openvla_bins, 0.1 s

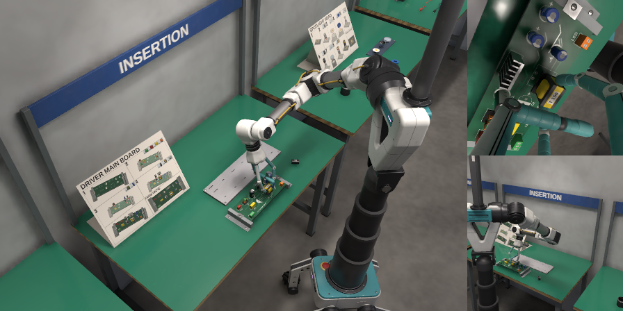R 137 133 1885, 28 81 52, 74 16 -66, 54, tips 0 53 154, 21 10 203, -22 10 203. Base. Camera 1513, 0 -70 -71

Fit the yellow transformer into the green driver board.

128 128 128 128 128 128 58 128 128 128 128 128 128 128 128 128 128 128 128
